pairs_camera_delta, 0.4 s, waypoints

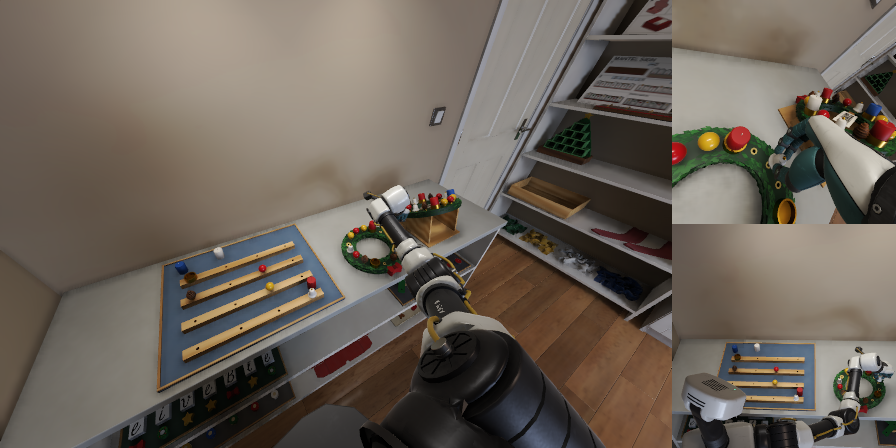R 223 10 919, -2 78 63, 45 -55 70, 12, tips 15 32 124, 24 59 125, 5 59 125, -10 43 56, -22 42 51. Base. Camera 1473, 2 -78 -63

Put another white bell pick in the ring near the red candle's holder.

position x=+0 y=+5 z=+5 rotation rx=+0.0 ry=+0.0 rz=-0.1 grip=-12 thumb thumb_x=+1 thumb_y=+13 thumb_z=-4 index index_x=-1 index_y=-6 index_z=-2 middle middle_x=+0 middle_y=-9 middle_z=-4 ring ring_x=+0 ring_y=+0 ring_z=+0 little little_x=+0 little_y=+0 little_z=+0 | base forward=+0 left=+0 turn_left=+0.0
